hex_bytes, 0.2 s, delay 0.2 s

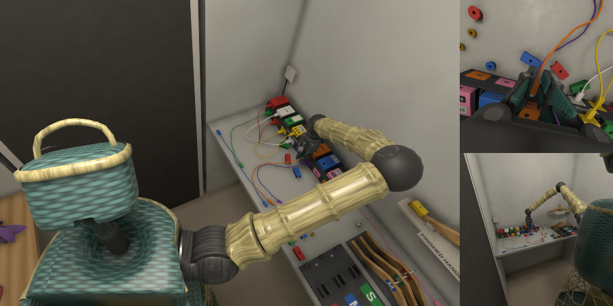R 415 1071 763, 0 100 0, -46 0 89, 13. Base. Camera 1180, 5 81 58, 100 -6 0

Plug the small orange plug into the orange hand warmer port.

7D67FF802800800800F0B800800800
